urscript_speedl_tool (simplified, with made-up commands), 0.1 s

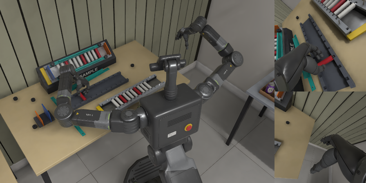R 330 993 1440, 0 100 0, -46 0 89, 96, tips 15 -12 123, 21 106 124, 4 106 125, -13 107 122, -28 104 102. L -313 1211 1167, -16 98 -14, -75 -21 -62, 25, tips 15 -27 124, 24 -67 125, 6 -66 125, -10 -40 66, -21 -39 60. Base. Camera 1260, 2 71 70, 100 -3 0

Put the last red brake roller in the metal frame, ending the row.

right: speedl(in_tool([0.000, 0.000, 0.000, 0.00, 0.00, 0.00]), a=5)
right: rq_move(0)
right: set_thumb([0.000, 0.000, 0.000])
right: set_index([0.000, 0.000, 0.000])
right: set_middle([0.000, 0.000, 0.000])
right: set_ring([0.000, 0.000, 0.000])
right: set_little([0.000, 0.000, 0.000])
left: speedl(in_tool([0.006, -0.005, -0.001, 0.00, 0.00, 0.00]), a=5)
left: rq_move(188)
left: set_thumb([0.000, 0.000, 0.000])
left: set_index([0.000, 0.000, 0.000])
left: set_middle([0.000, 0.000, 0.000])
left: set_ring([0.000, 0.000, 0.000])
left: set_little([0.000, 0.000, 0.000])
set_base([0.000, 0.000, 0.00])
